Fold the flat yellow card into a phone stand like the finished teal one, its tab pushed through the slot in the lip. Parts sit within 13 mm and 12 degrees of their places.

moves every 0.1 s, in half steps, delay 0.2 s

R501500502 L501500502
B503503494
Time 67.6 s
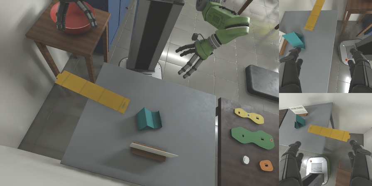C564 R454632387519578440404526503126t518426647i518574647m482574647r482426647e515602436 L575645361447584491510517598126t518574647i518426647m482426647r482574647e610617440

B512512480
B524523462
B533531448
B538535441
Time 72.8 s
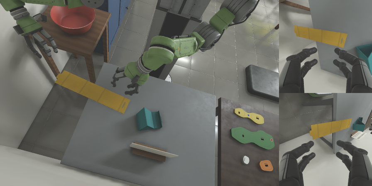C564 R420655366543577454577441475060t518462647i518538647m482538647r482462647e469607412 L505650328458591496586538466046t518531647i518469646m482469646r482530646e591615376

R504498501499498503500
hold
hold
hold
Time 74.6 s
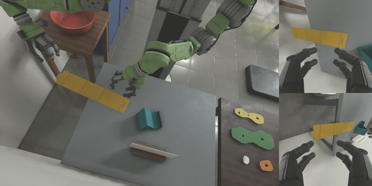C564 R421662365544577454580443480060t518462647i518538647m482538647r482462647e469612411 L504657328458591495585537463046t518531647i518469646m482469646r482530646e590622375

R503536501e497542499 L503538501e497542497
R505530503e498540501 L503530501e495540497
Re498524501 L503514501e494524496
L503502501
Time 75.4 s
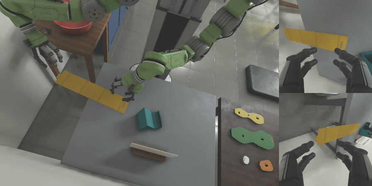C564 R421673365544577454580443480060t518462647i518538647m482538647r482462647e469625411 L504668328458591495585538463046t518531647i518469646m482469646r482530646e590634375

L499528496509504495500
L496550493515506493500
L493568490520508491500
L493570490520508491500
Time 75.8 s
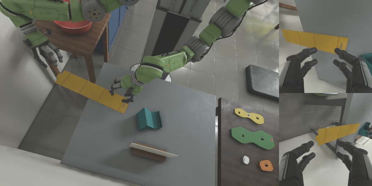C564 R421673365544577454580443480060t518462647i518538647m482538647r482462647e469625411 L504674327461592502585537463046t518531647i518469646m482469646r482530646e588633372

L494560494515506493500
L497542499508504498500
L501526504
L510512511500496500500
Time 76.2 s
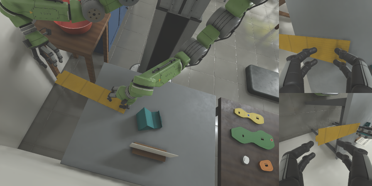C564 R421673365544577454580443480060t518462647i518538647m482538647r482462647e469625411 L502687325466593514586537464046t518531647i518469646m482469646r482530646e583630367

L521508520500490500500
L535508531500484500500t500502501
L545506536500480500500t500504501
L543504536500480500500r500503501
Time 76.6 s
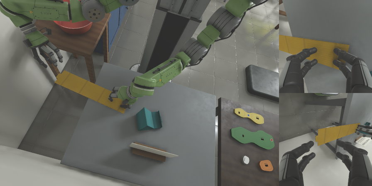C564 R421673365544577454580443480060t518462647i518538647m482538647r482462647e469625411 L504688328465593513587537468042t518528646i518469646m482469646r482529646e585632368

L537502530500484500500t500506502
L533494517501490502500t501506502
L533484504500494506500t501506501r500503500
L547478495498496513500t501505501r500501500
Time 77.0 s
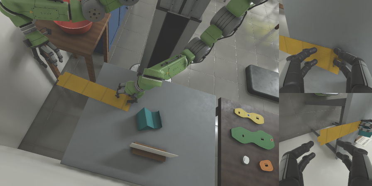C564 R421673365544577454580443480060t518462647i518538647m482538647r482462647e469625411 L512688334464593508590537479043t518529646i518469646m482469646r482530647e594638377

L560476491497496518500t500500499r500499500
L556480490497496516500t499498499r500499500
L540488493497498509500t499497499
L520494498497498505500
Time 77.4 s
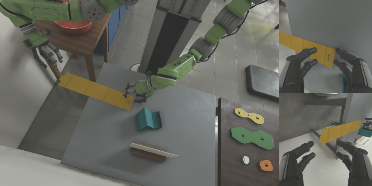C564 R421673365544577454579443480060t518462647i518538647m482538647r482462647e469625411 L522684332454589505587546481048t519533647i518469646m482469646r482532647e603641382

Lt500499500
L500500500500500500500
hold
hold
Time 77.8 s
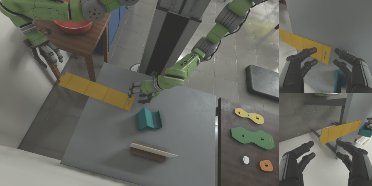C564 R421673365544577454579443480060t518462647i518538647m482538647r482462647e469624411 L525683332451587504586548481046t518531646i518469646m482469646r482531647e608643384

L491502499501504497500
L473504496502508493500
L453508490503512489500
L441512487502514487500
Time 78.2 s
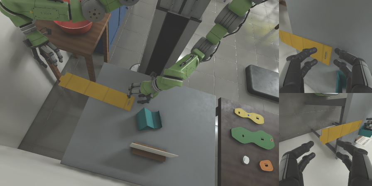C564 R421673365544577454580443480060t518462647i518538647m482538647r482462647e469625411 L523683331453588505586547480046t518531646i518469646m482469646r482531647e607642383

L443514487502514487500
L451514491503512489500
L470516497500506494500
L489516504
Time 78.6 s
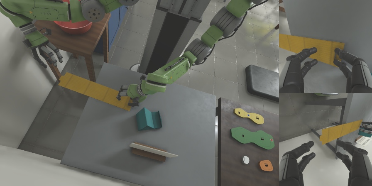C564 R421673365544577454580443480060t518462647i518538647m482538647r482462647e469625411 L511687328462592512588539472046t518531646i518469646m482469646r482531647e594637374

L501512508500498500500
L508512512500496500500
L515510520500492500500t500503501
L522510529500488500500r500503501
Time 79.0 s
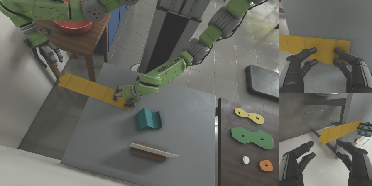C564 R421673365544577454580443480060t518462647i518538647m482538647r482462647e469625411 L508688329465593512588537471043t518528646i518469646m482469646r482529646e589634371

L525510532500486500500t501506502r500504501
L524508528503488501500r500505501
L520500517t501508502
L519492507501496502500r500505501
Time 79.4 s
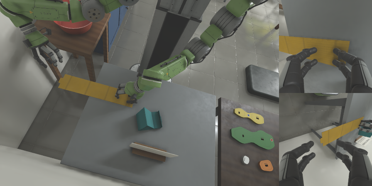C564 R421673365544577454579443480060t518462647i518538647m482538647r482462647e469625411 L511689333464593508590537478041t518527645i518469646m482469646r482528646e593637376

L537482497497496509500t500507502
L558474492495496518500t500505501r500501500
L561476493495496518500t500499500r500499500
L550484492497498516500t500496499r500498499
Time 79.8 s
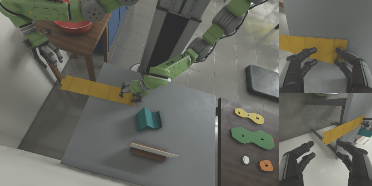C564 R421673365544577454579443480060t518462647i518538647m482538647r482462647e469625411 L517686334460591507589541481049t519535648i518469646m482469646r482533647e598639379

L528492495499498509500
L510496499
hold
hold
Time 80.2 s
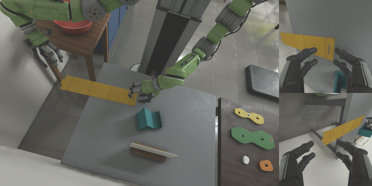C564 R421673365544577454580443480060t518462647i518538647m482538647r482462647e469625411 L525683332451587504585549481046t519532647i518469646m482469646r482531646e608642385

hold
hold
R509506495 L503500501
R515518487500498500500
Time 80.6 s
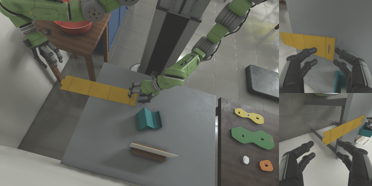C564 R421673365544577454580443480060t518462647i518538647m482538647r482462647e469625411 L525683332452587504586548481046t519532647i518469646m482469646r482531646e608642385

R525538473500496500500 L503502501
R531552460500496500500 L503502501499498503500
R538560454498496501500 L503502501
R540560456498496501500 L503502501
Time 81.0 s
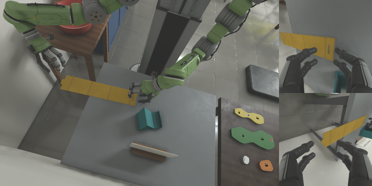C564 R424679361545577455580443481060t518462647i518538647m482538647r482462647e470626410 L525683332451587504586548482046t519532647i518469646m482469646r482531646e608642385

R542556461500496500500 L503502501498498501500
R542546468 L503502501
R538534480 L503502503501498502500
R531524492 L501504502
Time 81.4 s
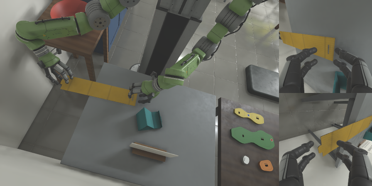C564 R433692351547577456580442484060t518462647i518538647m482538647r482462647e474630406 L525684332451587502585549482046t519532647i518469646m482469646r482531646e609643386

R520518498498500501500 L499508503503500501500
R513516500 L494510502504502499500
R506510500 L489510504506502498500
L482510504504502499500
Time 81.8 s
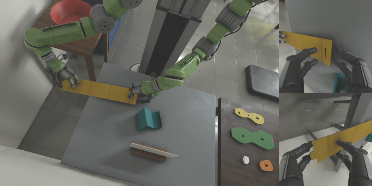C564 R438698349547577456580442484060t518462647i518538647m482538647r482462647e479634405 L525686332450587504585550483046t519532647i518469646m482469646r482531646e609643385

R502498499 L478506505
R503498501 L477502507
L481502506499500492500
R501496502502498499500 L485504505497500484500
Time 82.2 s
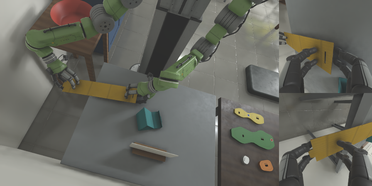C564 R438699349547577456580442485060t518462647i518538647m482538647r482462647e479634405 L520687333451587506585549483045t519531647i518469646m482469646r482531646e606642384

R496492501503496495500 L489506504495500477500t499501500e461490483
R494490502504496492500 L495508504494500468500e455486483
R492488502505496490500 L499510503493500465500e450480482
R490486503505494488500 L500510500492500463500
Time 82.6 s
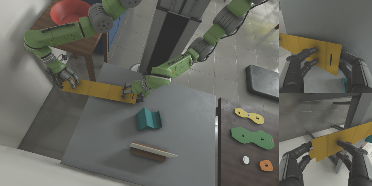C564 R438698349549576457579441485060t518462647i518538647m482538647r482462647e477633404 L518689334464593504591536482044t519529646i518469646m482469646r482531646e600640381

R490484503504492486500 L501512502493500465500t500503501
R492484502506494487500 L501512502491500467500t500504501
R494486502506496492500e444422476 L503510501494500475500
R501490504503496495500e452424480 L505508503497500484500t500505501i500502500
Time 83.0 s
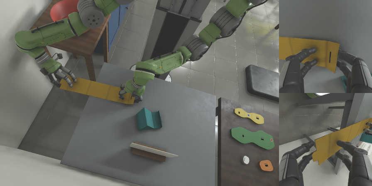C564 R436696350558572463574434486060t518462647i518538647m482538647r482462647e468624401 L517690334489599499598511481045t518529646i518468646m482469646r482531646e590635377

Re469448489 L507506502498500492500
Lt500499500m500501500r500499500
Lt500494499i500507500m500507499r500494499
Lt500489498i500513498m500512497r500488498
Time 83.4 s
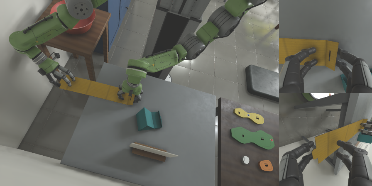C564 R435695350561571465571431487060t518462647i518538647m482538647r482462647e458610397 L517691334499600497598501481051t518534647i518467646m482469646r482531646e584632376

Rt500503500i500497500m500497500r500503500 Lt500488497i500516497m500514496r500485496
R503496503t500505500i500495500m500495500r500505500 Lt500494498i500511498m500506498r500492498
Rt500505500 Lt500495499i500506500m500503500r500496500
R502496506500502500500t500505500i500495500m500495500r500505500 Lt500499501i500500502m500499502r500500502
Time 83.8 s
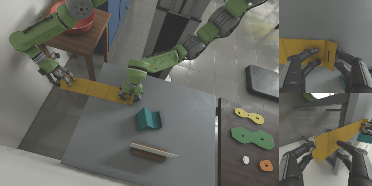C564 R435695350561571465572432487058t518463647i518537647m482537647r482463647e458610397 L518691334499600497598501481032t518525645i518476644m482481643r482521644e584632376

R500496506t500505500i500495500m500495500r500505500 Lt500499501i500498502m500497502r500502501
R500496506500502500500t500505500i500495500m500495500r500505500e506506504 Lt500500501r500502501
Rt500505500i500495500m500495500r500505500e508512506 Lm500497501r500502500
Rt500505500i500495500m500495500r500505500 Lt501500500i500497502m500497501r500502501
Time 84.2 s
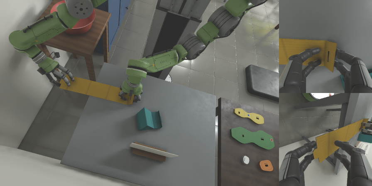C564 R434694351561571465572432486046t518469647i518531647m482531647r482469647e458610397 L518691334499600497598500481031t518525646i518478644m482480645r482522646e584632376

Rt500505500i500495500m500495500r500505500 Li500496502m500497501
Rt500505500i500495500m500495500r500505500 Lr500502501
Rt500505500i500495500m500495500r500505500
Rt500505500i500495500m500495500r500505500 Lt499500500i500496502m500497501
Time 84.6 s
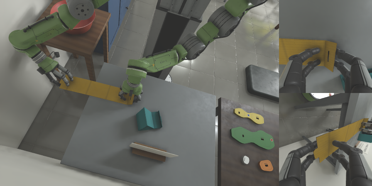C564 R434694351561571464571432485034t518476647i518526647m482525647r482475647e459612398 L518691333499600497598500481032t519526646i518478645m482479646r482524646e584632376

Rt500505500i500495500m500495500r500505500 Lr500501500
Rt500505500i500495500m500495500r500505500
Rt500505500i500495500m500495500r500505500
Rt500505500i500499500m500495500r500505500
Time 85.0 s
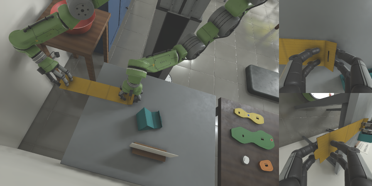C564 R434694351561571464571432485022t518482647i518520647m482520647r482480647e459612398 L518691333499600497598500481033t518527647i518478645m482478646r482525647e584632376

R505496503t500499500i500501500m500495500r500505500
R505494503t500498500m500495500r500505500
R505494503m500495500r500505500 Li500495502
R504490501m500495500r500505500
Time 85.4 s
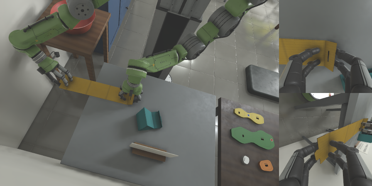C564 R434694351561571464571431486019t518485647i518519647m482514647r482486647e459612398 L518691333499600497598500481033t518527647i518478645m482478646r482525647e584632376

R507490502m500495500r500506500
R509488501t500505498i500493497m500494497r500507497
R508484499t500514494i500479492m500481490r500519490
R512468498501500502500t500522490i500469485m500471482r500530481
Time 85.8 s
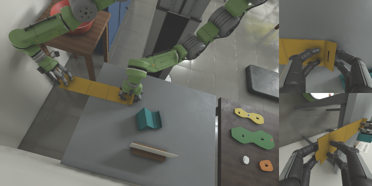C564 R434693351561571464571432485021t518483647i518520647m482510647r482489648e461615399 L518691333499600497598500481033t518527647i518478645m482478646r482525647e584632376

R514450498501500504500t500520490i500470484m500469480r500532479
R518436498500500506500t500514493i500477487m500472482
R522428497500500506500i500479488r500530481
R530424497502500508500
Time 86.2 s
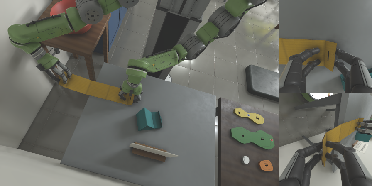C564 R436685350559573465573433485000t518494643i518507642m482505644r482493645e467618400 L518691333499600497598500481033t518527647i518477645m482478646r482525647e584632376

R536422495503500510500
R544420492502498512500t500513492m500472481
R551422490502498514500
R557428488503500516500
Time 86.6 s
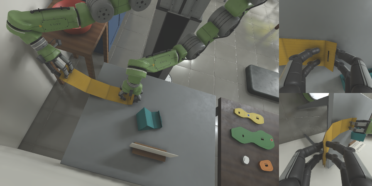C564 R442669349553578466578440483000t518494643i518506642m482505644r482494645e478617403 L518691333499600497598500481033t518527647i518477645m482478646r482525647e584632376

R559438487502500514500
R560448489504498513500t500513493i500481489m500471481r500529482
R557456488504498511500
R544468492502500508500
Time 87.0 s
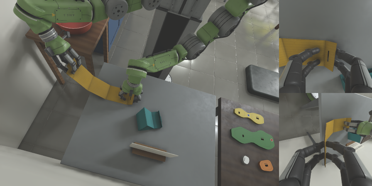C564 R455653347541585468586452482000t518494642i518506642m482505644r482494645e495612405 L518691333499600497598500481034t518527647i518477645m482478646r482525647e584632376

R530480495501500504500
R514490498
hold
hold
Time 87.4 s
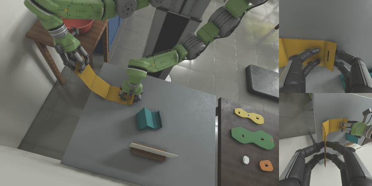C564 R461648345537587469588456482000t518494642i518506642m482505644r482494645e501611407 L518691333499600497598500481034t518527647i518477645m482477646r482525647e584632376

hold
Lt500497499i500499501m500501500r500498499
R504498501 Lt500490497i500510498m500512496r500486496
L501504502499502498500t500481493i500522492m500524490r500474490
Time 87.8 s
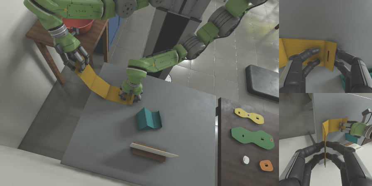C564 R461648345538587469588456482000t518494642i518506642m482505644r482494645e500611407 L518691333499600497598500481034t518527647i518477645m482477646r482525647e584632376

L503504501497504499500t500476490i500530487m500531485r500468485
L500500500t500483493i500522490m500521489r500476488
L501496502498502501500t500487496i500517493m500519491r500477489
L501496502498502501500i500515494r500479490
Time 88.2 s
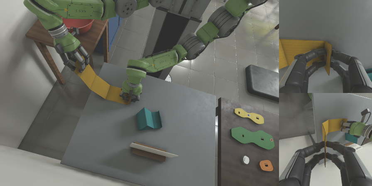C564 R461648345538587469588456482000t518494642i518507642m482505644r482494645e500610407 L518692333500600496598500479000t518509640i518495639m482495639r482508641e584633376

hold
Li500516492m500519490r500478488
L501500502i500516491
Lt500489494
Rm500470480 L501500502
R503500501
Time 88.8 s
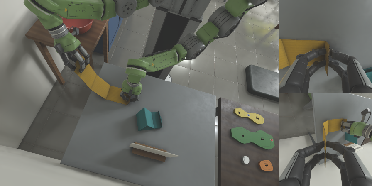C564 R461648345538587469588456482000t518494642i518507642m482505644r482494645e501610407 L517691333499600495598500479000t518508642i518496640m482496641r482508642e584633376

hold
L499500503
hold
hold
L501500502499500496500
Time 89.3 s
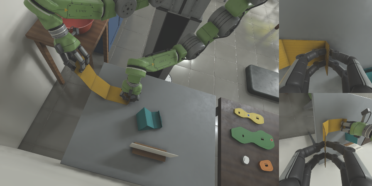C564 R461648345538587469588456482000t518494642i518507642m482505644r482494645e500611407 L517691333499600495598500479000t518508642i518496640m482496641r482508642e584633376

L499498503496500489500
L496498501495500478500
L494498502493500471500
L492496502491500467500
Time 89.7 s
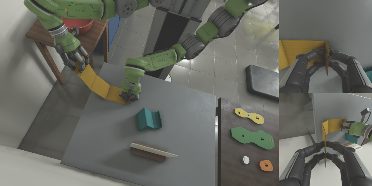C564 R461648345538587469588456482000t518494642i518507642m482505644r482494645e500611407 L517691334503600494598496479000t518508642i518496640m482496641r482508642e582631376

L490496503493500465500
L490496503493500465500
L493494504493502471500
L495494504494502481500
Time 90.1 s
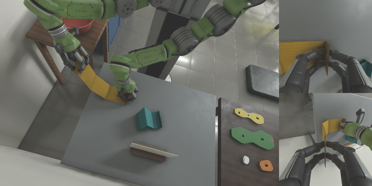C564 R461648345538587469588456482000t518494642i518507642m482505644r482494645e500611407 L516691334527596490594471480000t518508642i518496640m482496641r482508642e568622374

R506498500501500502500 L501494502499500496500
R510496499i500482490m500470479r500528483 L506494500502500512500
R522492497502500506500e513514500 L513496500504500526500
R536486495502500512500e524518503 L515496500507500534500e575564512
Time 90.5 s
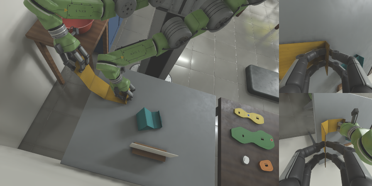C564 R461648345537588469588456482000t518494642i518507642m482505644r482494645e501611407 L515690334541590486588457480000t518508642i518496640m482496641r482508642e558613372

R550480492504500518500e536518507 L515496500510500537500e575560510
R558478490506500519500e541514510 L515498500510500537500
R561480487504500520500e538518507 L512498498507500535500e537524503
R565486485504500518500e536522507 L512500498507500535500e563538511
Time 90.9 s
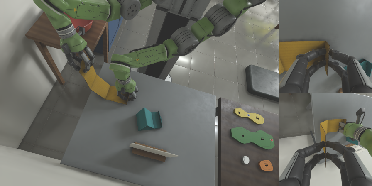C564 R467646344530591471591464481000t518494642i518507643m482505644r482494645e506614408 L516690334519598491596479479000t518508642i518496640m482496641r482508642e573626375

R569494486503500516500 L511500501508500537500
R573500485505500515500 L513502500508500537500i500515492m500519488
R575502484504500513500 L510498499508500537500
R573508485504500513500 L512502498507500535500
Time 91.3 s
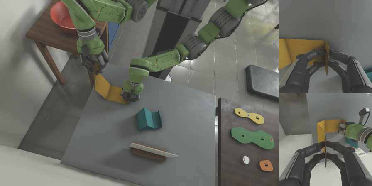C564 R481643341516595473596478480000t518494642i518507643m482505644r482494645e515618410 L518690334492600497597507479000t518508642i518496640m482496641r482508642e587634377

R567518487502500512500 L512502498507500535500
R561528487501500508500 L510504499507500535500
R557536488502500506500e515520514 L508502499507500529500e526512510
R553540489501500504500 L506500500505500522500
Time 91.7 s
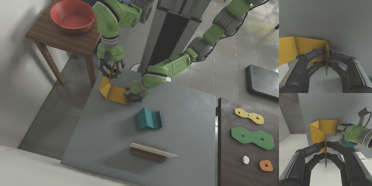C564 R495645338505597476597490480000t518494642i518507643m482505644r482494645e521622413 L519690333466594503592534480000t518508642i518496640m482496641r482508642e599640381

R549542490501500504500m500469478 L504500501502500512500
R548540491501500504500
R538528494
R524516496499500503500
